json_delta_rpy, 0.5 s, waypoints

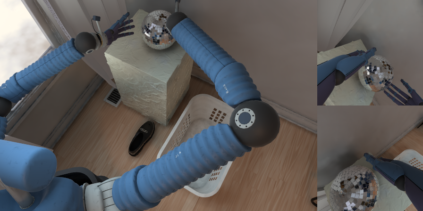R 772 -608 813, 71 38 -59, -13 -75 -64, 33, tips 78 101 99, 34 144 127, 6 154 135, -22 145 128. L 775 -471 828, -18 -98 -8, -82 11 57, 48, tips 78 -101 98, 36 -158 114, 6 -169 120, -24 -159 115. Camera 19 -392 1713, 40 -8 -91, -26 -97 -2

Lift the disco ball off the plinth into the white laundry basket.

{"right": {"position": {"x": 39.8, "y": 0.9, "z": -52.4}, "rotation": {"roll": 0.0, "pitch": -0.1, "yaw": -0.2}, "thumb": {"thumb_x": 0.4, "thumb_y": 0.0, "thumb_z": -0.8}, "ring": {"ring_x": -0.8, "ring_y": 0.0, "ring_z": 0.0}}, "left": {"position": {"x": 2.7, "y": -30.0, "z": -9.3}, "rotation": {"roll": 0.1, "pitch": 0.0, "yaw": 0.1}, "thumb": {"thumb_x": 0.0, "thumb_y": -0.2, "thumb_z": 0.2}, "index": {"index_x": 0.1, "index_y": -0.1, "index_z": -0.1}, "middle": {"middle_x": 0.0, "middle_y": 0.0, "middle_z": -0.1}, "ring": {"ring_x": 0.1, "ring_y": 0.0, "ring_z": 0.0}}}
